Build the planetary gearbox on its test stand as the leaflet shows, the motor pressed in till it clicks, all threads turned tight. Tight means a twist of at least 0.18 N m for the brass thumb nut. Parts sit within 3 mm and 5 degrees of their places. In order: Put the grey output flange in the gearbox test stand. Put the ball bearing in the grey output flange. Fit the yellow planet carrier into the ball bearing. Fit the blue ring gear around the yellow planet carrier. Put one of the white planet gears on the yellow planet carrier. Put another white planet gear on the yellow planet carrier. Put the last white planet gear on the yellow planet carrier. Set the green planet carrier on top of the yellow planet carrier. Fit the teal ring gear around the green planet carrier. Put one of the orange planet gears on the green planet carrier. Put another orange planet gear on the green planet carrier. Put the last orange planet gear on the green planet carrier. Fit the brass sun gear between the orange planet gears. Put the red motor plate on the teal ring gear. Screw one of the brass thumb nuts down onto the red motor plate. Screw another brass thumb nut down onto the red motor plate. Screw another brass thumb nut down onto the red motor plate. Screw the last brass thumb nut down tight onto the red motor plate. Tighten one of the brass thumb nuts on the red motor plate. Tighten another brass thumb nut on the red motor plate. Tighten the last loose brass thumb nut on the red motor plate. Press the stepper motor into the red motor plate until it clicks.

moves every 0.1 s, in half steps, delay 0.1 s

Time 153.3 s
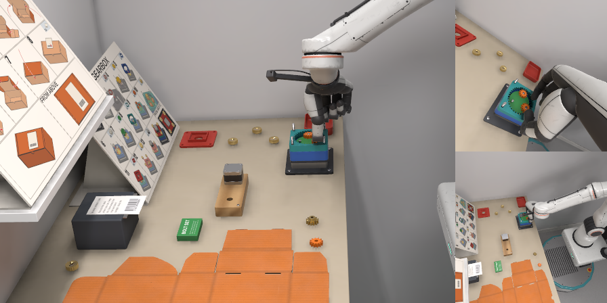C526 R540695665499600502516499599014t524542655i524593657m509561601r486558590l470556581e625579601

R494474442m499500503r500500503l500500502
R490486414502498499500m500500503r500500503l501500502
R491496392499496498500i500499500
R489502376l501499501
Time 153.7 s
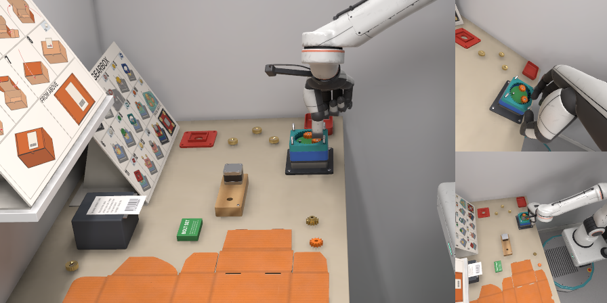C526 R539689653498600503516497599016t524540655i524594657m509561604r486557593l469556583e630579599

R488504368498498497500
R487506364498498497500
R487514364496496498500
R487522364
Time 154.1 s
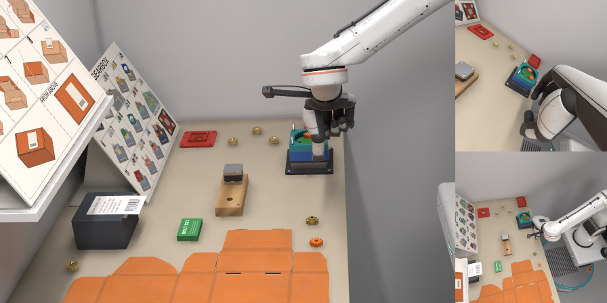C526 R536689625499600504514496599016t524540655i524593657m509561605r486557594l470555584e629579599

R488530366
R489536370493498498500
R489538383494496499500
R491536402
